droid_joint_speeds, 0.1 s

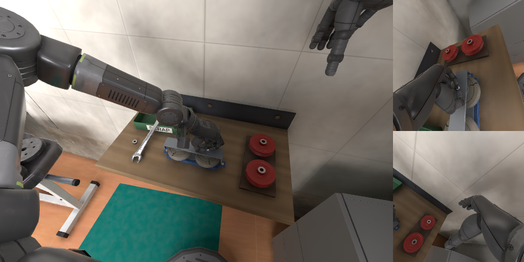R joints 116 36 -73 99 -99 101 -120, 473 -160 1263, 0 0 -100, 100 0 0, 96, tips 15 -12 123, 21 106 124, 4 106 125, -13 107 122, -28 104 102. L joints 115 34 -135 112 94 -17 8, 428 54 939, 0 0 -100, -44 90 0, 5, tips 17 -32 106, 18 -60 108, 7 -45 62, -10 -42 56, -22 -42 51. Torso joints 320. Base. Head 14 46. Camera 82 -2 1414, 66 18 -73, 24 -97 -2

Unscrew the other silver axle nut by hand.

[0.00, -0.01, 0.00, 0.00, 0.00, 0.00, 0.01, 0.00, 0.000, 0.000, 0.000, 0.000, 0.000, 0.000, 0.000, 0.000, 0.000, 0.000, 0.000, 0.000, 0.000, 0.000, 0.000, -0.35, 0.33, 0.52, 0.28, -1.74, -0.73, 1.94, 1.00, 0.000, 0.000, 0.000, 0.000, 0.000, 0.000, 0.000, 0.000, 0.000, 0.000, 0.000, 0.000, 0.000, 0.000, 0.000, 0.000, 0.000, 0.000, 0.00, 0.00, 0.00]
